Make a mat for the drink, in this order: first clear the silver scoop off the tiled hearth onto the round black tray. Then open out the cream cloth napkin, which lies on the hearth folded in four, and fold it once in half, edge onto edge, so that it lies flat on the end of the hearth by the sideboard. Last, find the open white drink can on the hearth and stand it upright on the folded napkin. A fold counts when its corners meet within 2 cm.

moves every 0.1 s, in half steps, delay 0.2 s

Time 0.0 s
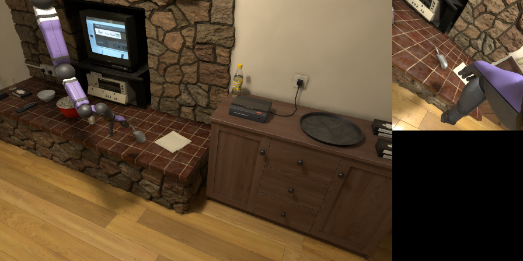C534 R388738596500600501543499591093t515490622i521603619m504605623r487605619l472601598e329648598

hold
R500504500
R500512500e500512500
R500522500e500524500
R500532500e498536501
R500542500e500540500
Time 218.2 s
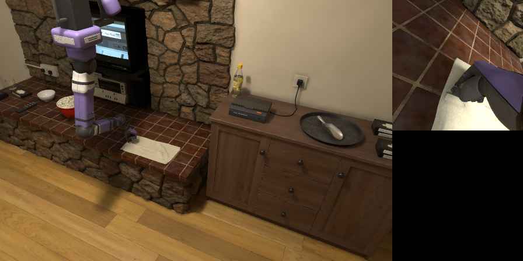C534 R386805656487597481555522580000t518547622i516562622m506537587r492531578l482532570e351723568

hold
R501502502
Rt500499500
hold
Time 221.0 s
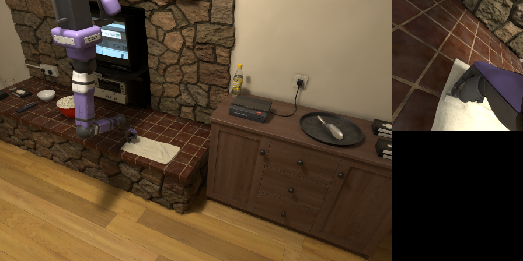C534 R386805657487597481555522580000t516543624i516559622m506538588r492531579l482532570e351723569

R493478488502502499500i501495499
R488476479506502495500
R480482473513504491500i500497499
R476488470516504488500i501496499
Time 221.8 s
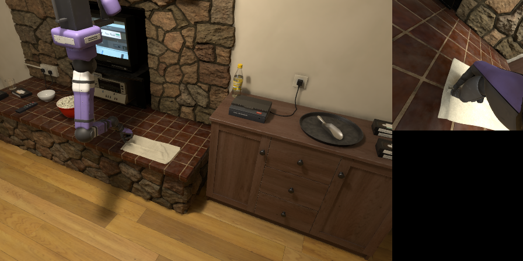C534 R381799650495600493559508580000t516542624i518555621m506538587r492531579l482532570e356718555

hold
Ri500499500
Rt500513495i501493498m501498498r500500498l501500499
Rt501520491i502486495m501498496r500499496l501499496
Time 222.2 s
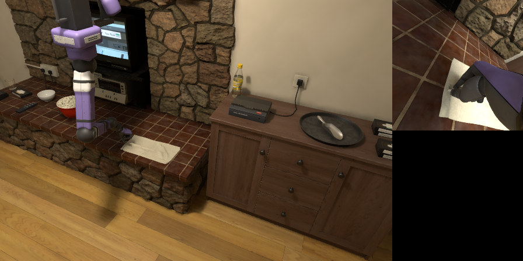C534 R381799650496600494560507580000t516542624i517555621m506538587r492531579l482532570e359717553

R499500498t501524488i503482492l502499496
R493502488500496500500i503482493m500498496r500499496l502499496
R485504476500494500500m500498496r500499496l502500496
R479506468500492500500m500498496r500499496l501499496
R480506470500492500500m500498496r500499496l501499496
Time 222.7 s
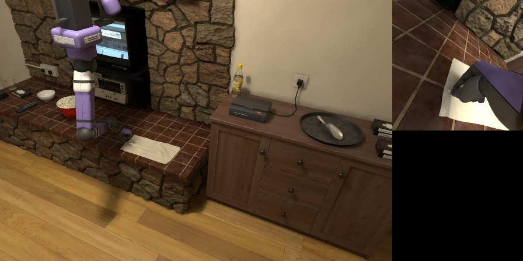C534 R381799649496600494559507580000t517543624i518554621m506538586r492530575l483531566e359717552

R480510473500492500500m500498496r500499496l500499496
R480514473500494500500m501498496r500499496
R483516473500494500500m501498496r500499496l500500498
R484518475500494500500m501499496r500499496l501501498
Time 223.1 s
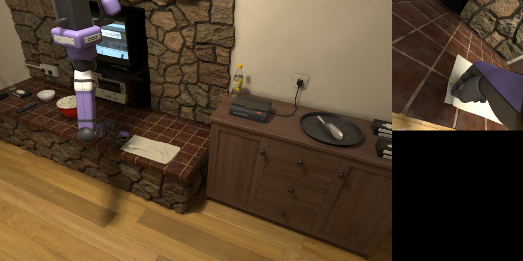C534 R377801643496600494555507583000t517542624i519553620m506537583r492529571l484530561e365714547

R487512485m500499496r500500496
R495504496500498500500m500499496r500500496l500501499
Rm500499496l500500499
R497500500m500499496r500500497
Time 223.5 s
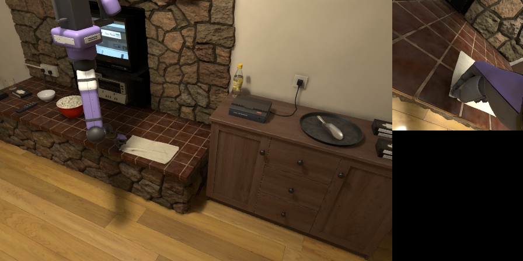C534 R373804638497600494551507586000t517542624i519553620m506536581r492528567l484531558e377712547

Rm500499496
Rm500499496
Rm501499496
Rm501499496
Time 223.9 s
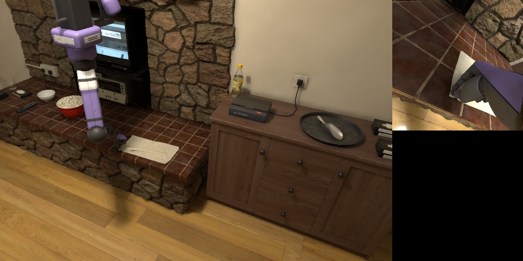C534 R373804638497600494551507586000t517542624i519553620m506536578r492528565l483531556e377712547

R503502493
R504504485m500499497
hold
R501500494
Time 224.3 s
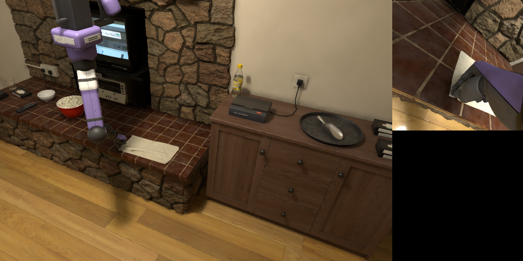C534 R373804638497600494551507586000t517542624i519553620m507535575r492528565l483531556e377712546

Rm500499498
R500500500
Rm500499498
hold
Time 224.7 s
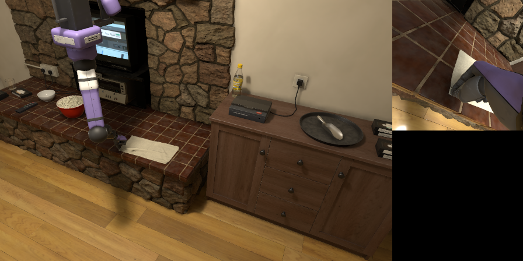C534 R374804636497600494551507586000t517542624i519553620m507535573r492528565l483531556e378711546

hold
Rt500516492i501489495m500499501r499501501l500500502
Rt498498497i498504501m500500506r500500504l500500505
Rt498481499i497518503m500501511r499502510l499501509
Rt498478499i497522503m500501508r500501507l499502512
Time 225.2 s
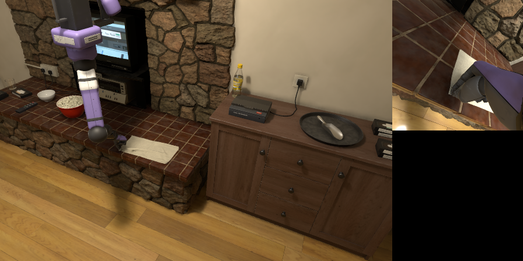C534 R374804636497600494551507586000t517542624i519553620m506534573r492528565l483531556e378711546

Rt499480500i497519502m500502508r500501505
Rt500491499i499508500m500502505r500501503
Ri499501500m500501503r499501503l500501503
Ri500499500m500501502
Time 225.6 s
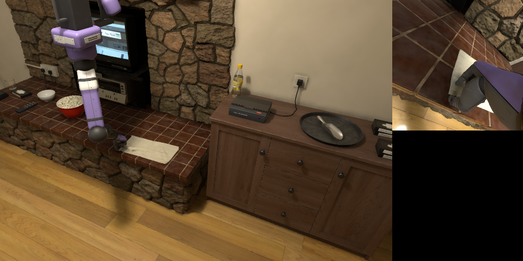C534 R374804636497600494551507586016t515523622i515573623m506535583r492530574l482532567e378711546

Rm500500501r500501502
hold
hold
hold
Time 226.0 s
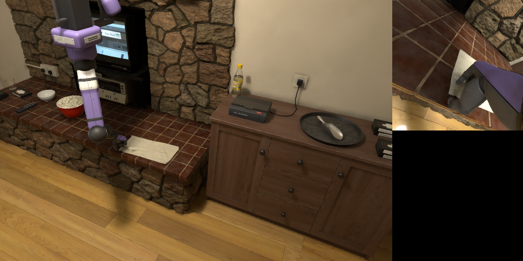C534 R374804636497600494551507586020t515520621i515574623m506536587r492531578l481533570e378711546

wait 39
R500476500
R497454502500498500500
R494442509498494501500
R490442520497490502500
R480442527497486502500
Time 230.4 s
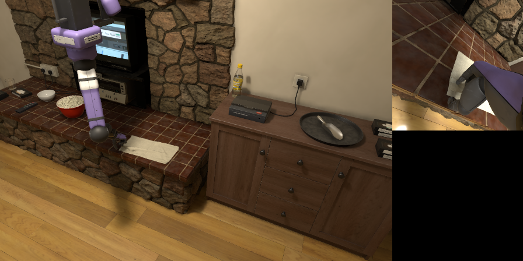C534 R374800636497600494551507586020t515520621i515574623m506536587r492532578l482533570e381710545

R481444531498484501500
R488452528498486501500
R490464520498490501500
R490482510498494501500
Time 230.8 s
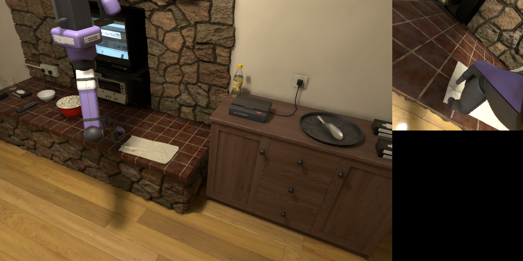C534 R371788641496600492543509590020t515520621i515574623m506536587r492532578l482533570e374710543

R498494504
hold
hold
R512508506t500499501i500502500
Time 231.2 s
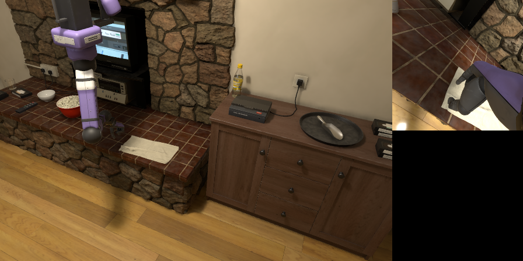C534 R369783644496599490538510592020t515520621i515574623m506536587r492532578l482533570e371711543

R525516511500502500500t500496501i500505500
R528518514
R530518518500502500500t500497500
R539516513
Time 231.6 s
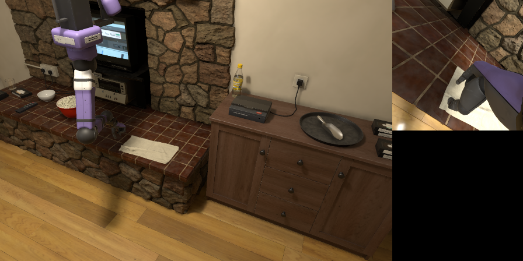C534 R371785645496599490539511592022t515519622i515575623m506536587r492532578l482533570e361712543

R543516508500502500500
R542514504
R545514504500502500500
R550512501502502499500
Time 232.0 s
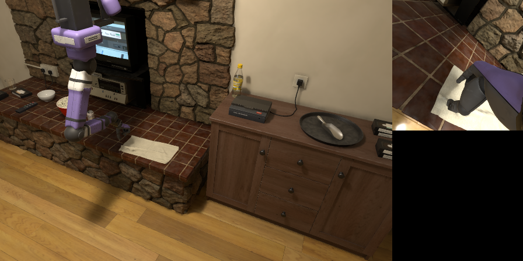C534 R379788647496599490540511591026t515516622i515578623m506536587r492532578l482533570e342714551

R554512493504504499500
R555510487504504499500
R556510482504502499500
R561508475505502496500
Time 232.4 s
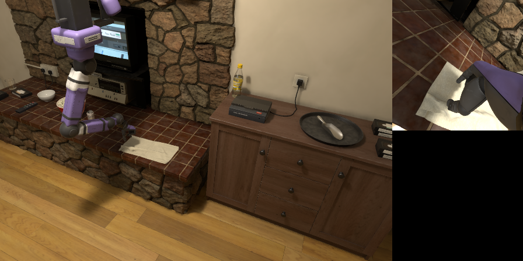C534 R388791648496600492541509591026t515516622i515579623m506536587r492532578l482533570e331717565

R560506466505504496500
R558506460505504496500
R554508456506504495500
R542514462
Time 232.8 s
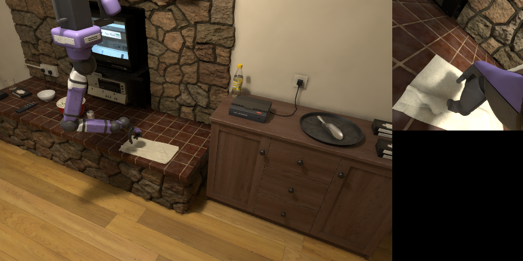C534 R400793643497600495543505590026t515516622i515579623m506536587r492532578l482533570e326719582

R522520476
R509526489500500500500
R502530496
R500532500
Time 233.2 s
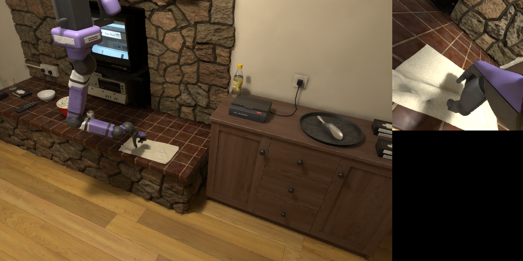C534 R409795636500600499545501589026t515516622i515579623m506536587r492532578l482533570e329721593

R500532500
R500532500
R500532500
R500526500
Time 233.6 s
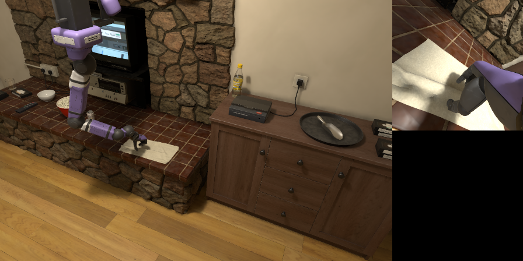C534 R409802636499600499545501589026t515516622i515579623m506536587r492532578l482533570e330722593

hold
Rt500504500i500504500
Rt500511498i500497500m500499498r500499498l501499499
Rt501518497i501489500m500498496r500499496l501499496
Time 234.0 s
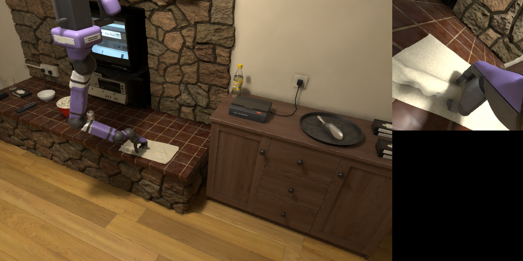C534 R409806636500600499545501589027t515516622i515578623m506536587r492532578l482533570e332722592

Rt501519496i501485499l502499496
R498502501497500502500t501517496i502483498m500498496r500499496l502499496
R497502500495500504500t500511498i501488498m500498496r500499496l502500496
Rt499503501i500496499m500498496r500499496l501499496
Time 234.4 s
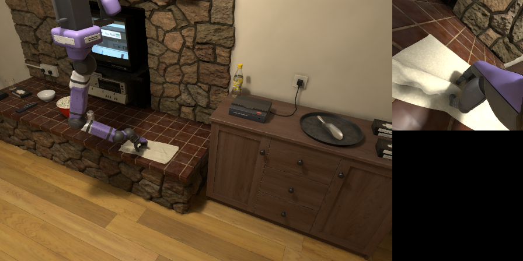C534 R409806636500600499545501589008t516531620i515572623m506535584r492531575l482532567e332722592

Rt499497502i499503500m500499496r500499496l501499496
Rt499496503m500499496r500499496l500500497
Rt500496502i500505501m500500497r500499496
Rt500497501i499506501r500500498l500501501
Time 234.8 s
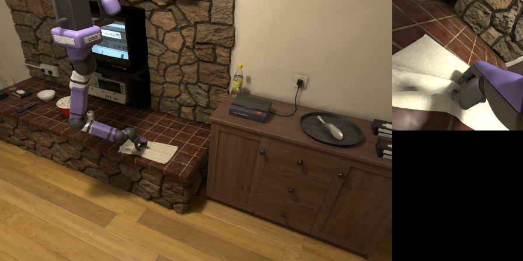C534 R409807636498600497545504589000t516539619i516562622m507533579r492530571l483531562e332722591

R499502498t500492502i499509502m500501501r499501501l500500502
R496504495t500481502i499517501m500502506r499500503l500501505
R496504491t500473501i499523500m500502506r499501503l500501508
R496504491t500474500i500523499m500502506r500501503l499501507
